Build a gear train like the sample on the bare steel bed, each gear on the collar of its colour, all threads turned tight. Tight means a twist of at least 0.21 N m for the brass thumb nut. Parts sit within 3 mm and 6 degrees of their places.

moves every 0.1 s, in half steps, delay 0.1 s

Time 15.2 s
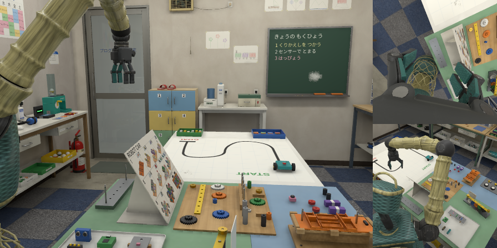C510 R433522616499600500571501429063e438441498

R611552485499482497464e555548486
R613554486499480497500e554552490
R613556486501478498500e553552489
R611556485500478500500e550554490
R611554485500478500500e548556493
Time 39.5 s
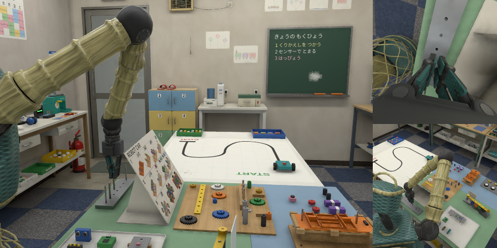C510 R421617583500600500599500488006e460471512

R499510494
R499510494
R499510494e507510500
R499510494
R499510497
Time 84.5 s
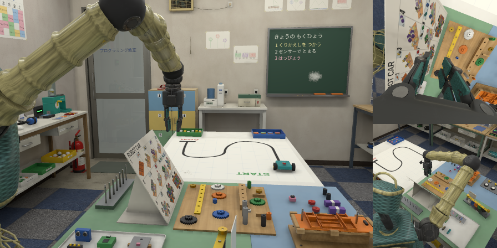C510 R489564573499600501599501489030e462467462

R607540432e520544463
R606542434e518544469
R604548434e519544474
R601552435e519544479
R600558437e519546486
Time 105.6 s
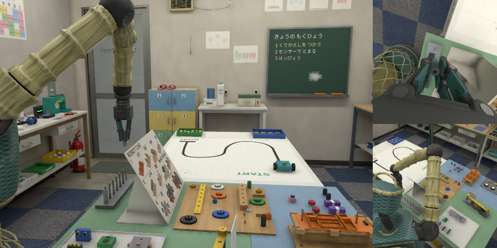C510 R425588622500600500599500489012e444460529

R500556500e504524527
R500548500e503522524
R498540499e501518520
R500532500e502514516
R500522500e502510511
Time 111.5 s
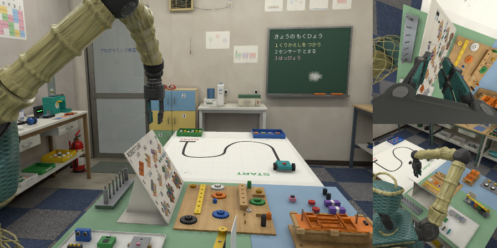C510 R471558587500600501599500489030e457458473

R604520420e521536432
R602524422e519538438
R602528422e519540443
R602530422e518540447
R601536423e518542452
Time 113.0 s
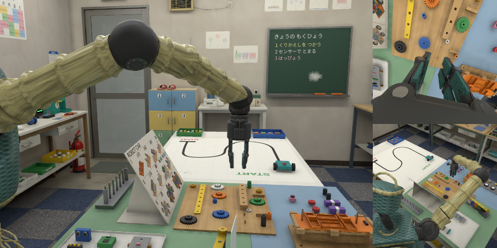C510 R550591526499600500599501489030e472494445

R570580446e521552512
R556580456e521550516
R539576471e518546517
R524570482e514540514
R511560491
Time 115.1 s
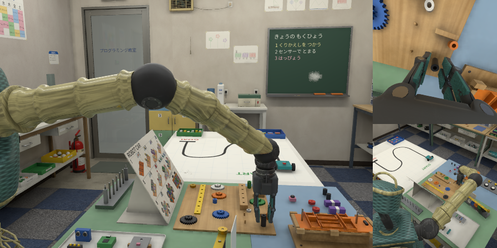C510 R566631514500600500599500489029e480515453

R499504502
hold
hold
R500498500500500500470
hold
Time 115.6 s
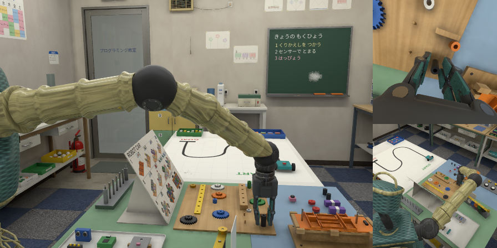C510 R566633514500600500599500489029e480516454

hold
hold
hold
hold
R493470503e496490485
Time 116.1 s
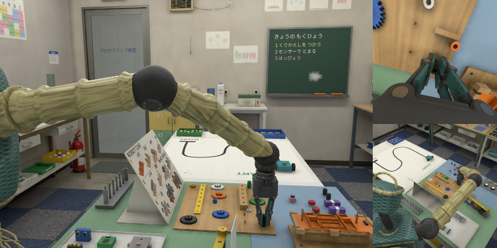C510 R566633514500600500599500489013e480516454

R484440506
R463414512
R441402521
R424398531e469434456
R413400533e469440456
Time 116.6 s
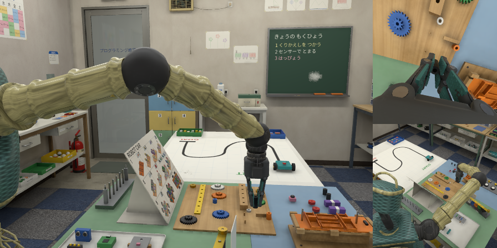C510 R555611518501600501599499489013e475502444

R409408533e469444460
R407412532e470448466
R405416535e469452470
R401418537e471452476
R397422540e472454481
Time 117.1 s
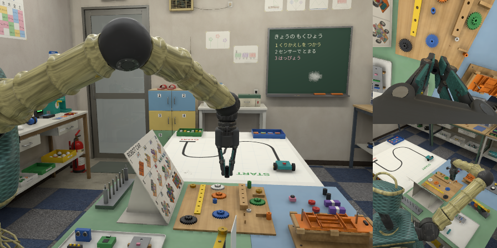C510 R532590526501600500599499489012e467490435

R397424540e472456484
R394428540e473458490
R391430541e473456494
R390434542e474456499
R389438541e476456503
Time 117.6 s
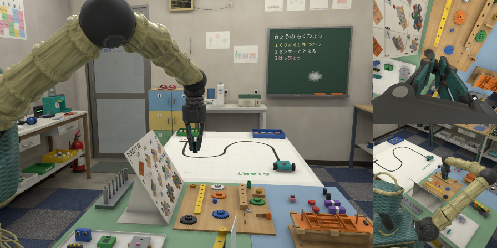C510 R501569537501600500599499489012e458475431

R386444542e476456511
R385448543e477454516
R384454545e478454522
R381462546e478452529
R378472546e478454536
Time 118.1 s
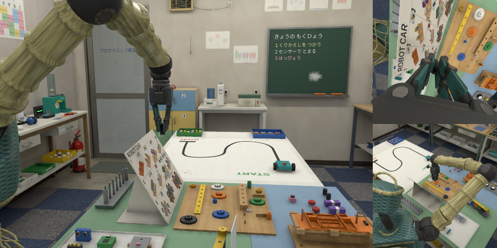C510 R474557547501600500599499489012e453465434

R375482547e480456544
R375498547e483456554
R376516545e486458565
R385540543e492466577
R394562540e496474589
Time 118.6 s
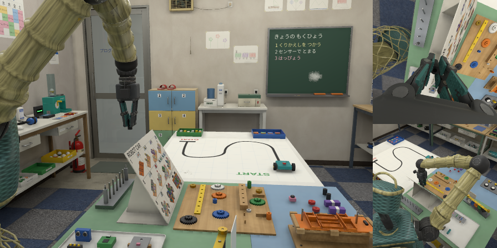C510 R438558561501600499599498489012e446450452

R410584534e505486594
R429596527e511496599
R449600519e516506595
R463598512e516512588
R476592508e516518580
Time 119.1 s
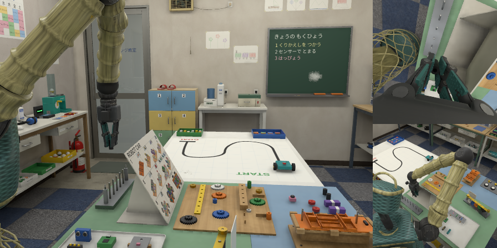C510 R422580567501600499599499489012e448448474

R482586505e515520575
R488578504e512522568
R494570501e511522560
R497558501e510520550
R497550501
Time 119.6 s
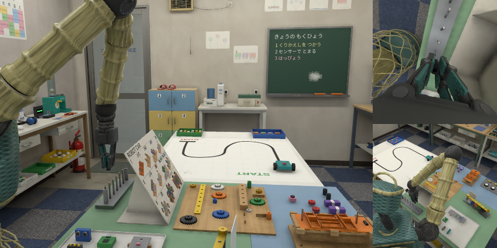C510 R419602568500600500599500489012e452454496

R500540500
R500532500
R500524500
R498516499
hold
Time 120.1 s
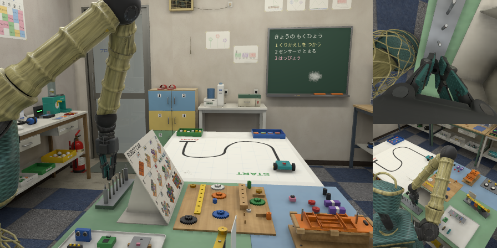C510 R419611568500600500599500489012e453457504

hold
R500500500
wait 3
R499502502
R499506502
R500510500
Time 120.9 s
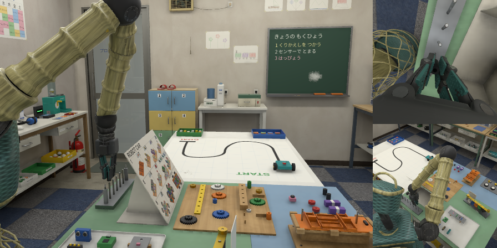C510 R419611568500600500599500489012e453457504

R500512500e507510504
R500510500
R500510500
R498510499
hold
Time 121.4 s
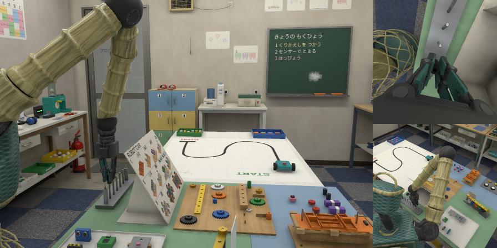C510 R419614568500600500599500489012e454459506

R500502500
hold
hold
R497522501
R497546501
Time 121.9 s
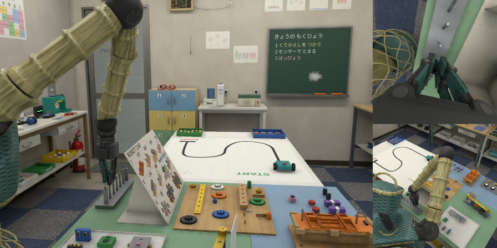C510 R419615568500600500599500489012e454461509

R500554500e513534542
R502546501
R500538500
R498530499
R499522502
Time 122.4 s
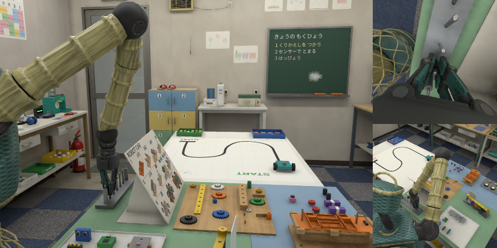C510 R419627568500600500599500489012e456467517

R500514500
R500506500
hold
hold
hold
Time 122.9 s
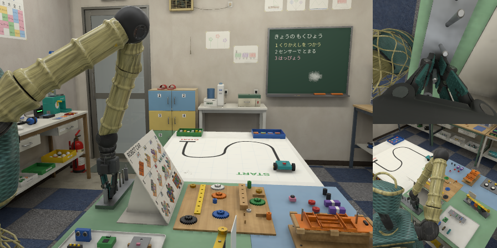C510 R419631568500600500599500489012e456470520

R498500499500500500514
hold
R500500500
hold
hold
hold
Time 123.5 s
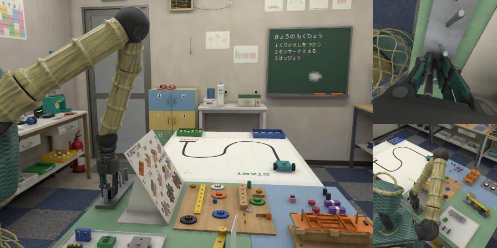C510 R419631568500600500599500489027e456470520

hold
R500470500e494480477
R500436500e486456452
R497402501e479436426
R499382502e479432405
R499370502e479438390
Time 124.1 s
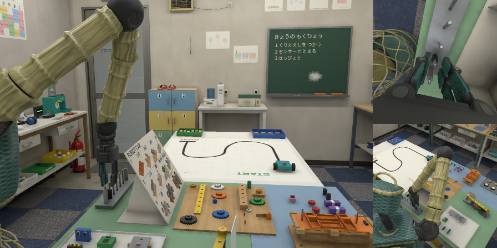C510 R418615568500600500599500489027e454461510

R502368501e479448387
R506368502e478458389
R514370504499502502500e480468393
R533376508499504502500e485480404
R554386512497508501503e489492418
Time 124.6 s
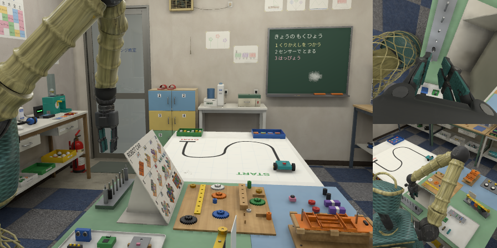C510 R421579568500600501599500488027e448448480

R580404520498510499500e498502438
R600424523500514500500e505510460
R617450527500516500500e513514480
R627472526498518499500e519520501
R633492528498520499500e523524515
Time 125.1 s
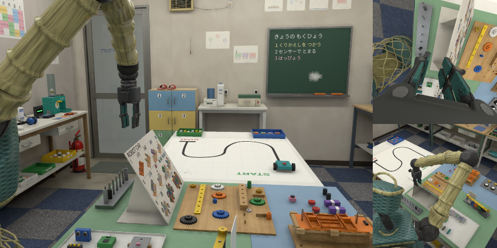C510 R445558573500600501597500477030e448448465

R633506528498522499500e526526527
R633518528499524497500e529530536
R630526529499524497500e530532542
R628534527499524497500e531536547
R628540527501524498500e532540550
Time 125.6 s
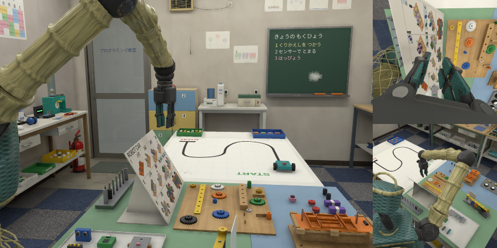C510 R480561581499600500590501457030e455456472

R627546526501522498500e532544553
R625552525499522497500e534550557
R622556526501522496500e533556558
R619560526501522496500e532562560
R618564525499520497500e531568562
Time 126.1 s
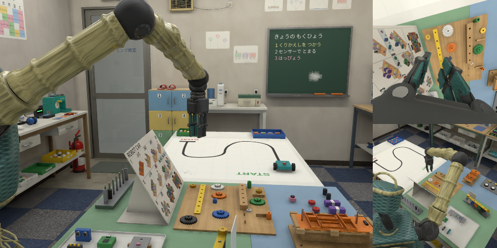C510 R517575589499600500578501438030e466473490

R616566524499516497500e532576564
R614572523501514496500
R612576524501512496500
R607578523502510497500
R603582523
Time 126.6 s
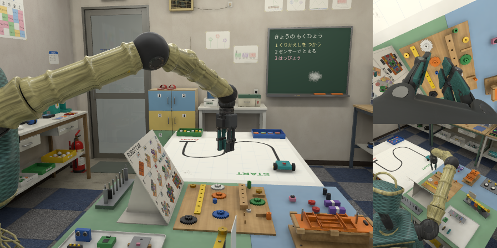C510 R547594595499600500570501429030e474497509

R590584519499504497500
R578584516
R558580514501500496500
R539574509
R521564504
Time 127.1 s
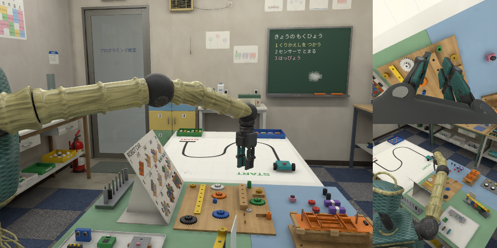C510 R565613598499600500569501428030e475523525

R508554503
R502538501
R499524502
R497512501
hold
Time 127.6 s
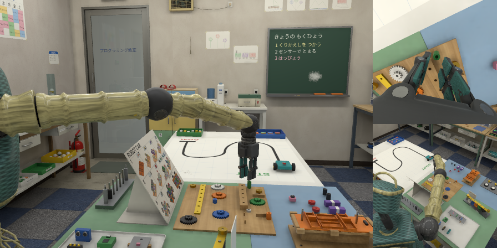C510 R567624599500600500569500428030e473535530

R500500500
hold
hold
hold
hold
R501508498
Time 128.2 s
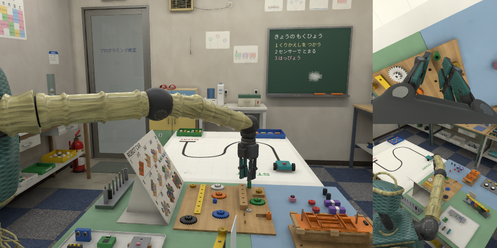C510 R567624599500600500569500428030e473535530

R501518498
R498524499
R498522499
R500518500
R500512500
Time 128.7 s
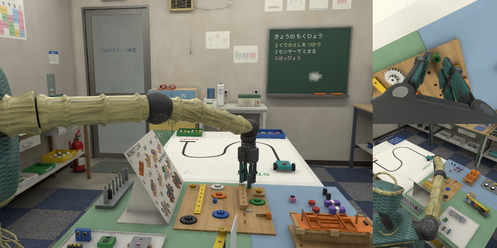C510 R567630599500600500569500428030e473540531

hold
hold
hold
R499500502500500500470
hold
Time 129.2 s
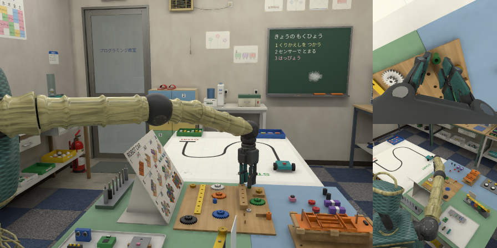C510 R567631599500600500569500428029e473540531

hold
hold
hold
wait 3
R500472500e505482489
R496444499500498500500e511456481
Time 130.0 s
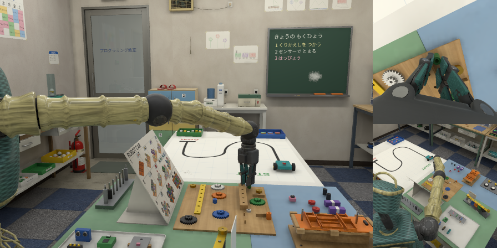C510 R567631599500600500569500428017e473540531

R483422496500492500500e512420464
R463418495500482500500e513398451
R443414491500470500500e511382433
R425414491499462502500e504384428
R412412487499456502500
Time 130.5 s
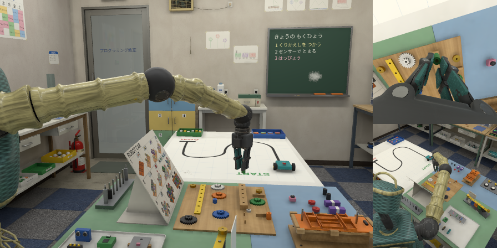C510 R556608597501600500583499444017e476511515

R403414486498452503500
R399416486499452504500
R396420486499452504500e485422428
R395424485499450502500e485432432
R393428484499450502500e480434436
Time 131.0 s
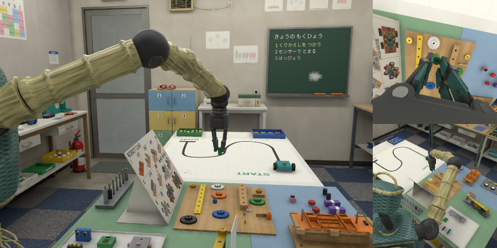C510 R532588593501600501598499481017e473490499

R389430486498452503500e479442441
R386432487498452503500e480452443
R387436485498452503500e479456445
R386438484498450503500e479460448
R384442483499450502500e480464451
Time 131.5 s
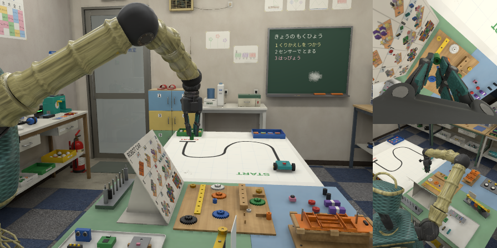C510 R499568589501600500595499530017e466472479

R381446484499452502500e481470456
R380452485499452502500e482474462
R378458484498452503500e483476467
R376466485498450503500e484480473
R374472484499450502500e486484478
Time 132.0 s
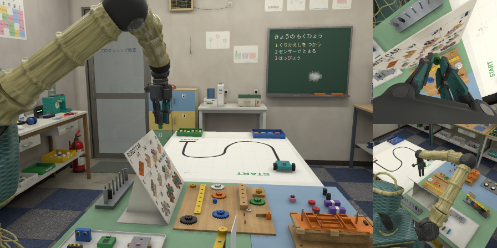C510 R470557584501600500575499566017e462465470

R372486482499452502500e490488486
R372502482498452503500e495492497
R383524485498454503500e500498507
R393546487501456503500e505506518
R413570490501460503500e513516530
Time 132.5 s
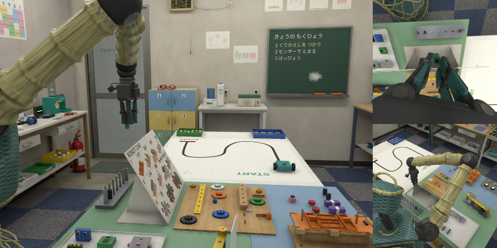C510 R437558580501600500540500592017e459462468

R433588492501468503500e520524542
R456598495499482502500e522528546
R473598497e521530548
R487592498e519532544
R494586501502498501500
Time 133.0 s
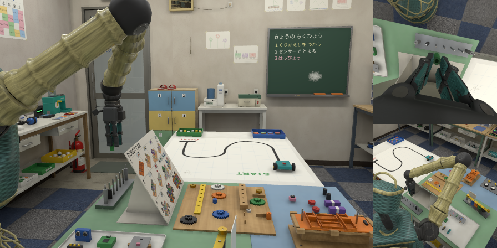C510 R424582578501600499522500598017e463467479

R497576501
R498568499
R498558499e513526528
R500550500e513526523
R500540500e510522521
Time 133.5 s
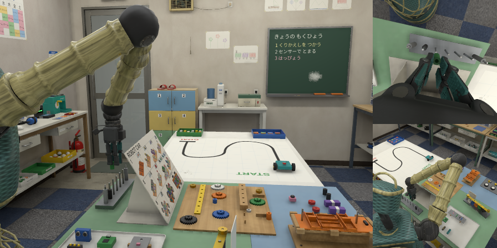C510 R423602578500600500521500598017e468476490

R500532500
R498524499
R500516500
R500508500
hold
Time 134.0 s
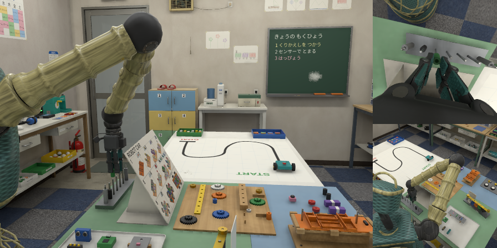C510 R423608578500600500521500598017e469479493

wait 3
R499502502
R497506501
R497510501
R498512499
R500512500
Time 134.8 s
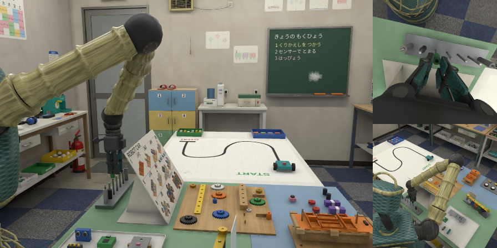C510 R423610578500600500521500598017e469479495

R500510500
R500508500
hold
hold
R499500502
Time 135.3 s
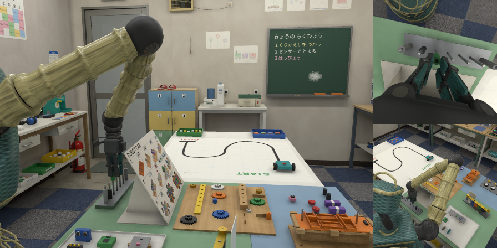C510 R423612578500600500521500598017e469480495

hold
hold
R498522499e506516509
R498544499e510530521
R500554500e509532525
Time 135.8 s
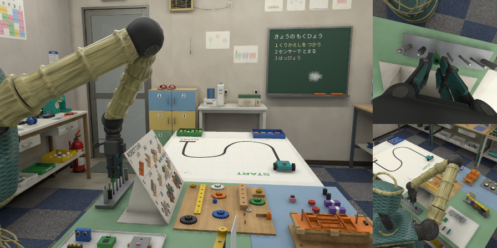C510 R423617578500600500521500598017e471484498

R502548501e508528524
R500538500e507524519
R500530500
R498522499
R498516499
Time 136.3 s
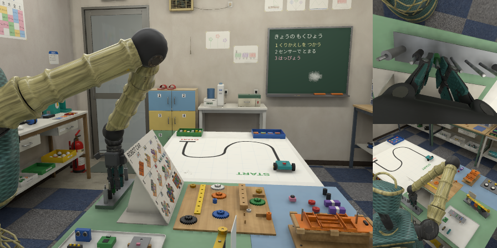C510 R423627578500600500521500598017e472489503

hold
hold
hold
R499500502500500500510
hold
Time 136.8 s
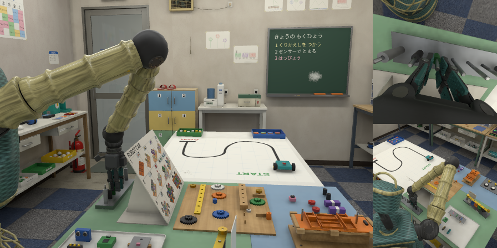C510 R423628578500600500521500598020e472490504

hold
hold
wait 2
R500470500
R500438500e491464467
R500406500e485448450
